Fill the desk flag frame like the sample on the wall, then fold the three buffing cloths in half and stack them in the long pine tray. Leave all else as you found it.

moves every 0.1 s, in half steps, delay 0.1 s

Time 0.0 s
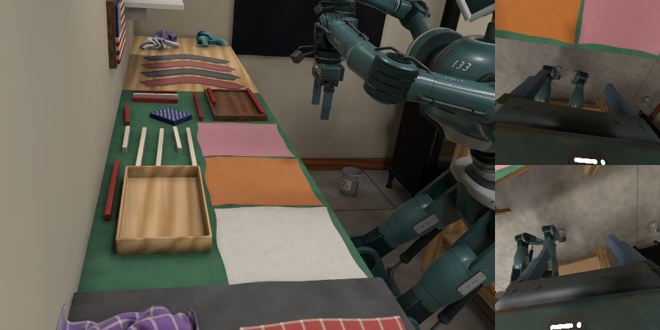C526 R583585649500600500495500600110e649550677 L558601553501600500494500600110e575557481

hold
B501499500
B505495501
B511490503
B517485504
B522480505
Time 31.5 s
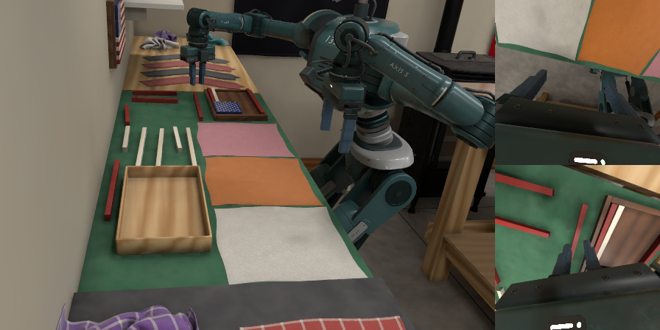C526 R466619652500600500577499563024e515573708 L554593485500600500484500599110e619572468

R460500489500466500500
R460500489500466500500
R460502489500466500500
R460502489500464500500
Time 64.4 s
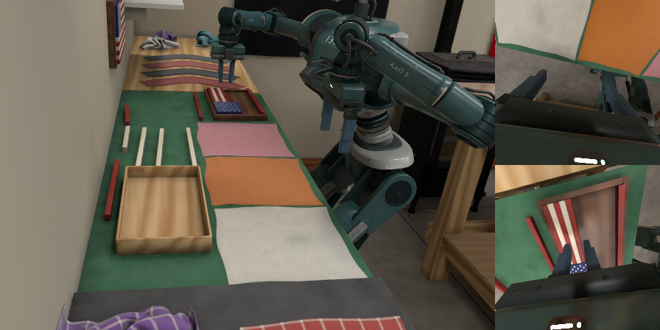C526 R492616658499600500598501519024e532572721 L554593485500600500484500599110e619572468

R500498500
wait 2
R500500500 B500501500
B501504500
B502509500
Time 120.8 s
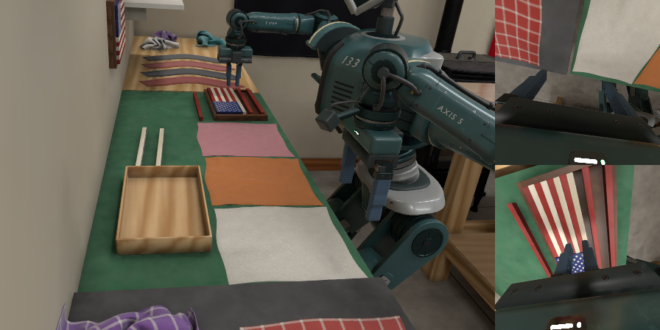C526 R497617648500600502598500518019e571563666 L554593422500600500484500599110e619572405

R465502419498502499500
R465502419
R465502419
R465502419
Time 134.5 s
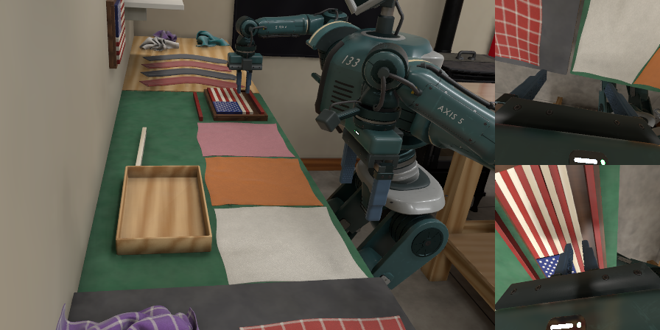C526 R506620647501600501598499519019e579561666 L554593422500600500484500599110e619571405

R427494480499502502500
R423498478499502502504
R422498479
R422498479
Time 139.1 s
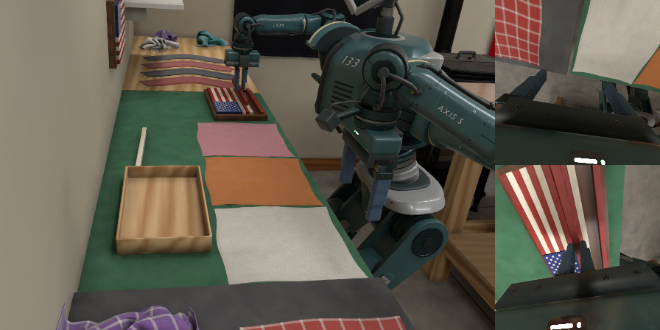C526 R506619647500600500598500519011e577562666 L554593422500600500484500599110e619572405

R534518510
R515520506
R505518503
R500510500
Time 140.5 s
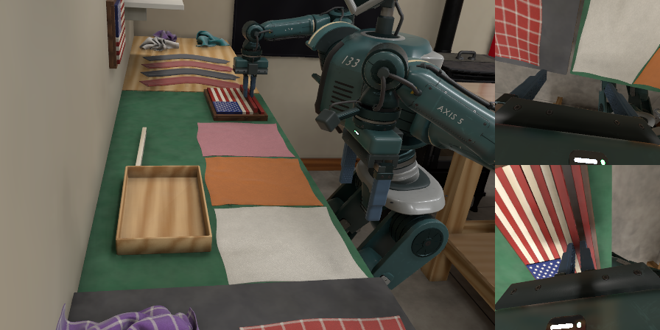C526 R512625649500600499598500519011e584559664 L554593422500600500484500599110e619572405

R500504500
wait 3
R500500500
R500502500
R501504498500498500500
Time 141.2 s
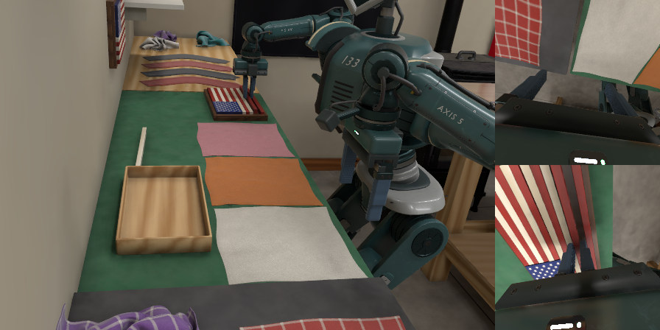C526 R512626649500600499598500519011e584559665 L554593422500600500484500599110e619572405

R498506499
hold
R498502499
R498502499
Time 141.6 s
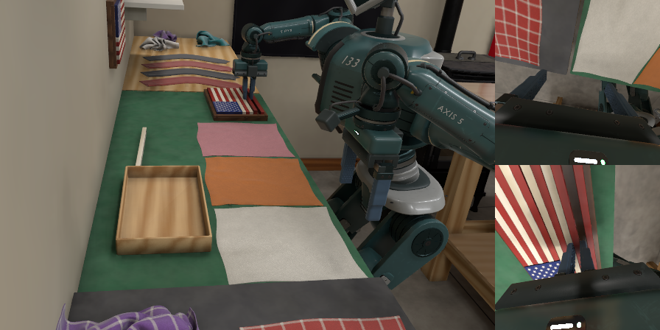C526 R512627649500600499598500520011e584559665 L554593422500600500484500599110e619572405

hold
R498500499
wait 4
R499500502500502500500
hold
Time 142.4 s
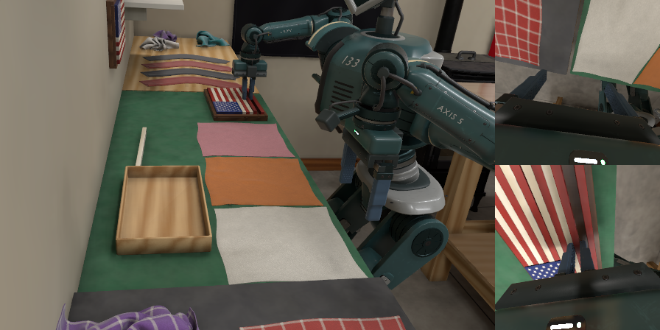C526 R511627649500600499598500520011e583559665 L554593422500600500484500599110e619572405

hold
hold
hold
R498500499500500500505
hold
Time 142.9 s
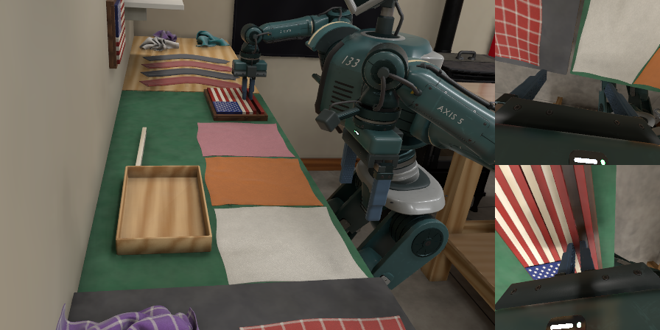C526 R511627649501600499598500519011e583559665 L554593422500600500484500599110e619572405

R500500500
hold
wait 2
R500492500e506510501
R501480498e504508500
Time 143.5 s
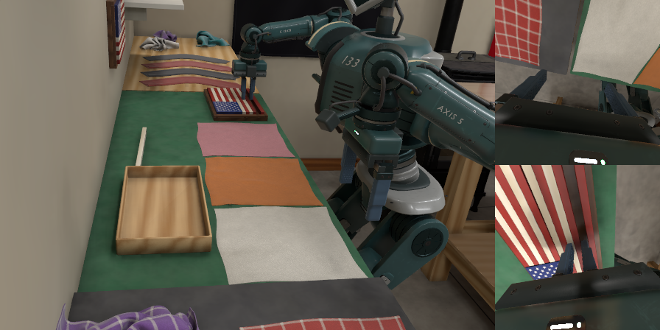C526 R511627649501600499598500519016e583559665 L554593422500600500484500599110e619572405

R499464497
R494452490
R480460470
R467478449
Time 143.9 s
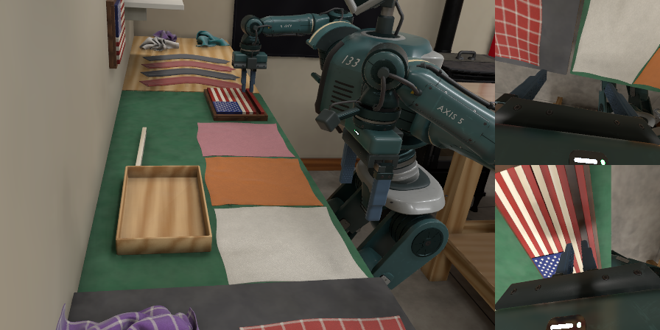C526 R510619647500600500598500519016e583560665 L554593422500600500484500599110e619571405

R456494436500502500500
R452500430500502500503
R452500427
R452500427500502500500
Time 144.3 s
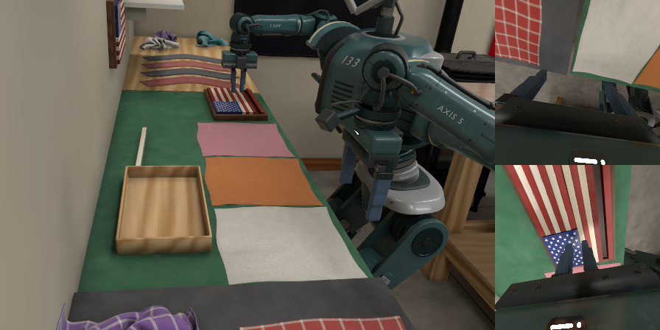C526 R501617633500600500598500518019e570563667 L554593422500600500484500599110e619571405

R450502426
R450502426
R452502427
R452500427501502503500
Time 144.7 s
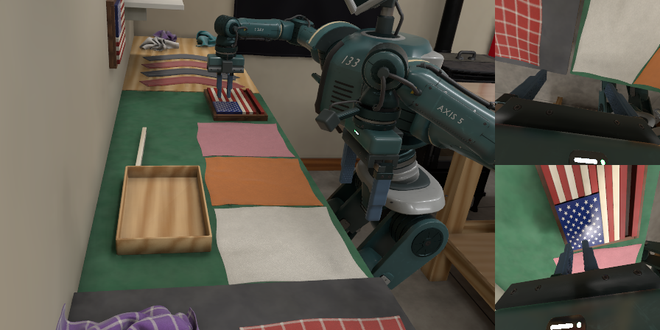C526 R491618618501600500599499517019e551569665 L554593422500600500484500599110e619571405

R451500429501502503503
R452502427
R452502427500502500500
R452502427e423510453
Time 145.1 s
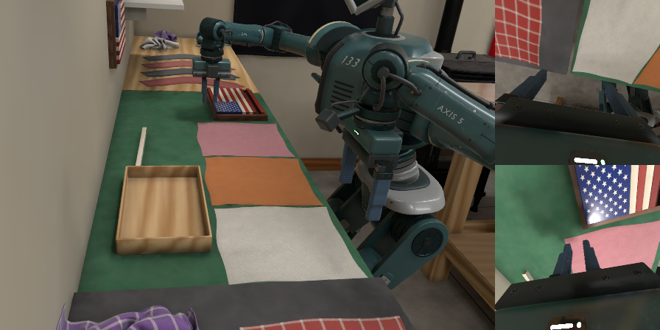C526 R480618602500600500599500516022e533575658 L554593422500600500484500599110e619571405

R452502427
R450500426
R452500427
R452500427500502500503
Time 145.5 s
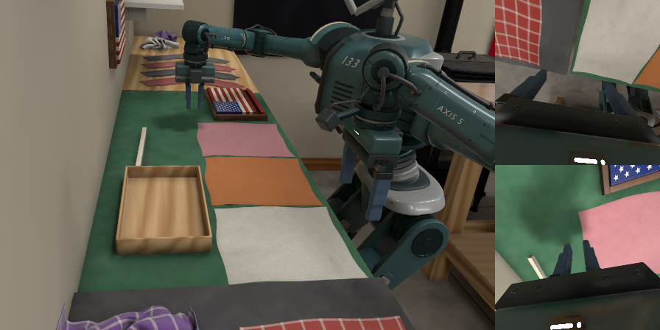C526 R470618587500600500599500515022e517577646 L554593422500600500484500599110e619572405

R452502427
R452502427
R452502427499502502500
R453500428
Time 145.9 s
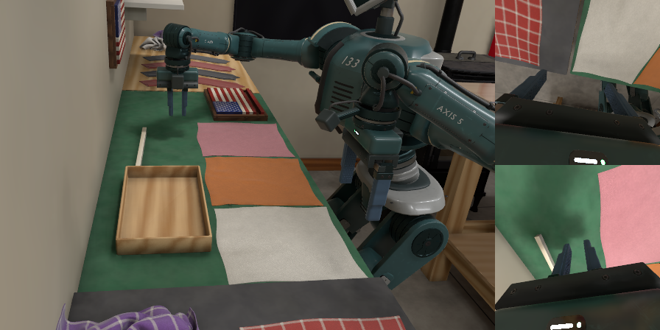C526 R459619571500600500599500514025e504578632 L554593422500600500484500599110e619572405

R452500427
R452502427
R452502427500502500500
R455504429500502500503
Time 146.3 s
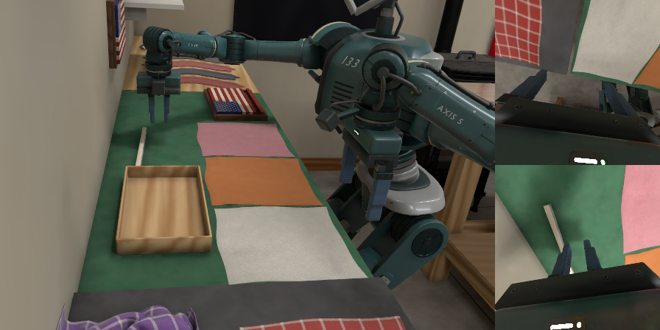C526 R449619556500600500599500513025e496577615 L554593422500600500484500599110e619572405

R460514436
R467528452
R479544472
R491556491
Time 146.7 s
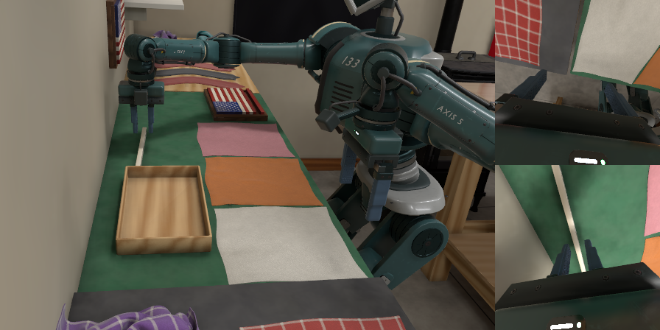C526 R441623544500600501599500512028e492576599 L554593422500600500484500599110e619572405

R498548499
R499530502
R500514500
hold
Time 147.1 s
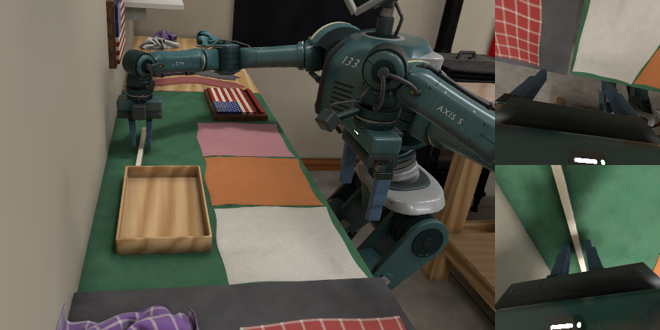C526 R441631543500600500599500513028e492580597 L554593422500600500484500599110e619572405

hold
hold
R500498500500500500496
hold
R500498500500500500495
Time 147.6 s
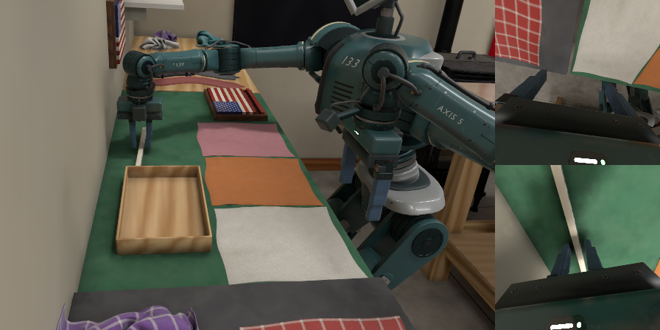C526 R441632543500600500599500513024e492581597 L554593422500600500484500599110e619572405

R500500500
R500500500500500500495
hold
R500500500500500500496
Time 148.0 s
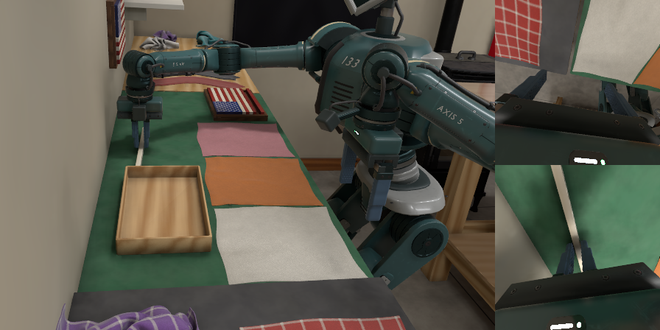C526 R441631543500600500599500513014e492581597 L554593422500600500484500599110e619572405

hold
R500500500500500500497
hold
hold
R500500500500500500497
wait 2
R500492500
R500484500
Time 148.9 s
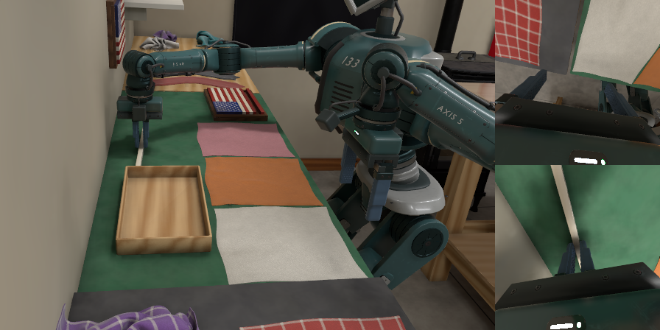C526 R441631543500600500599500513011e492581597 L554593422500600500484500599110e619572405

R500466500
R501454503
R508450511
R516456520
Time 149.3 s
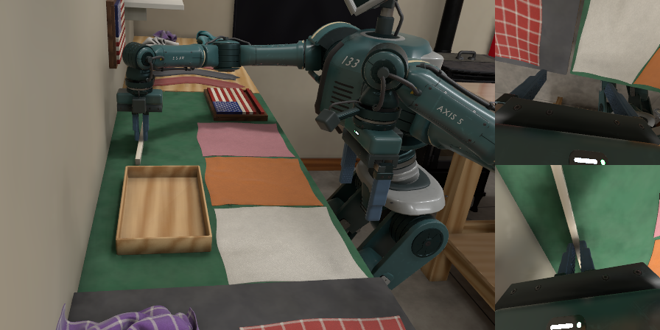C526 R441625543500600500599500513011e492578598 L554593422500600500484500599110e619572405

R525472537
R533488551
R540500559
R542500560500498500500
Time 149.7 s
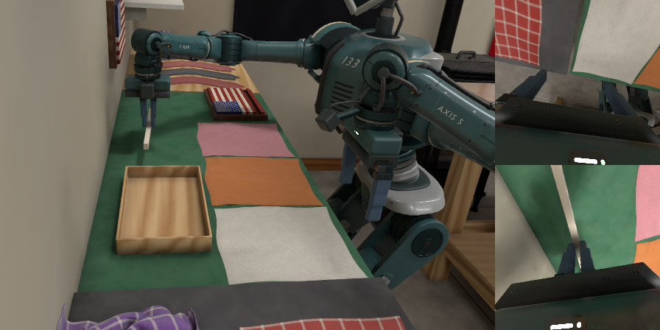C526 R446619551500600500599500513011e493576607 L554593422500600500484500599110e619572405

R540500559
R540500559
R540500559
R542500560
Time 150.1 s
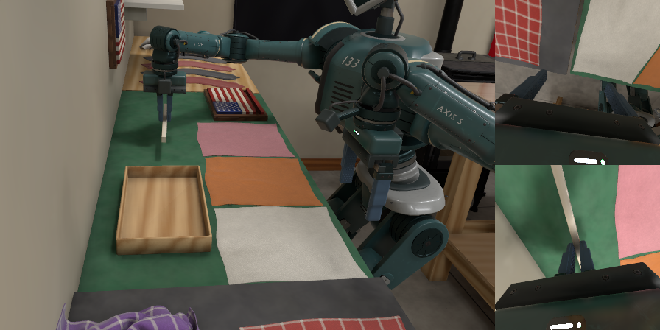C526 R455619563499600500599501513011e499578622 L554593422500600500484500599110e619572405

R542500560501498498500
R540500559
R540500559500498500500
R542500560
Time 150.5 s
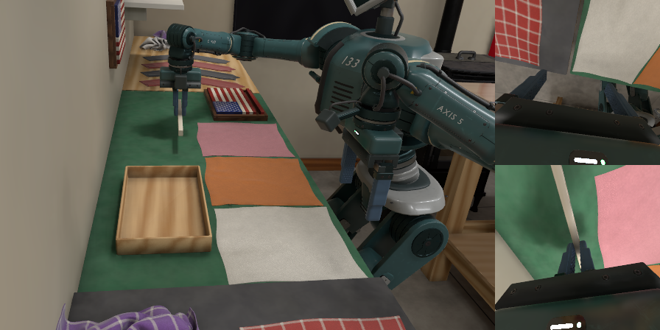C526 R463619576500600500599500514011e507578635 L554593422500600500484500599110e619572405

R542500560
R541500557
R541500557
R540500559501498498500
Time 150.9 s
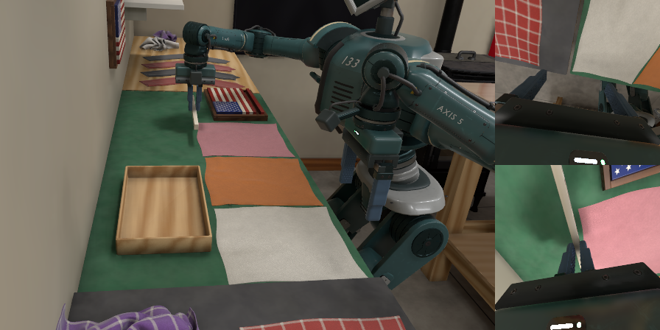C526 R472619588499600500599501515011e518577647 L554593422500600500484500599110e619572405

R540500559
R542500560
R542500560500498500500
R540500559
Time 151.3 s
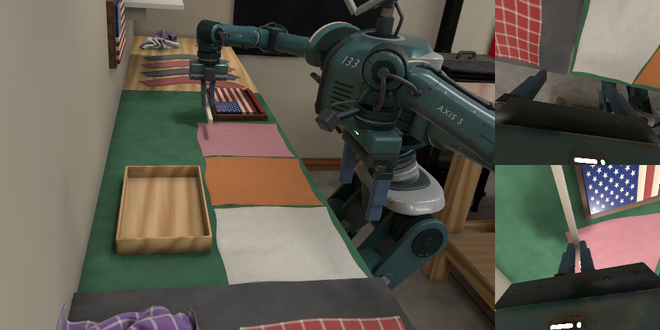C526 R481619601500600500599500516011e530575656 L554593422500600500484500599110e619572405

R543500558
R542500560
R542498560
R540500559500498500500
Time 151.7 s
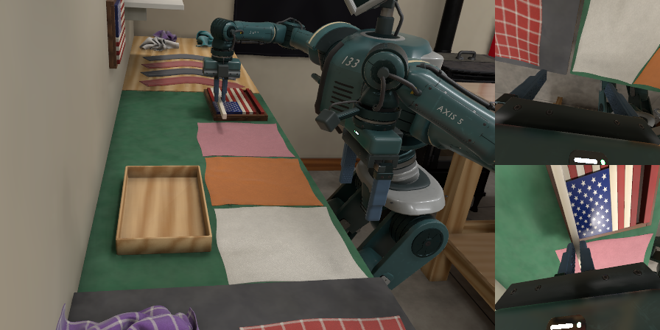C526 R490619614500600500599500517011e546571663 L554593422500600500484500599110e619572405

R540500559
R543500558
R543500558
R543500558
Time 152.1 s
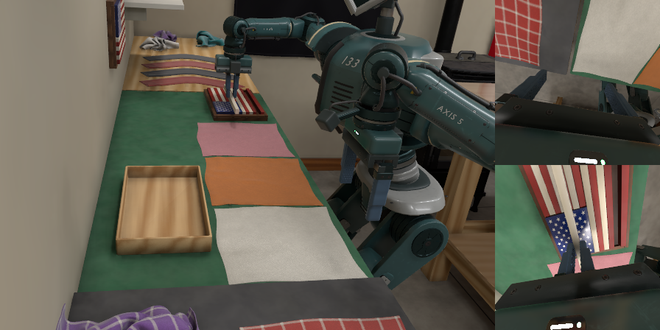C526 R499619626499600500598501517011e562566666 L554593422500600500484500599110e619572405

R542500560501498498500
R542500560e567486494
R540500559
R539500556
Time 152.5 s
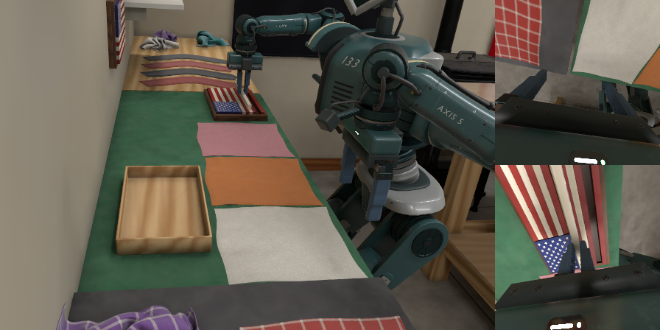C526 R508619639500600500598500518011e578561666 L554593422500600500484500599110e619572405

R532510545
R522518531
R510522515
R503518506500500500500
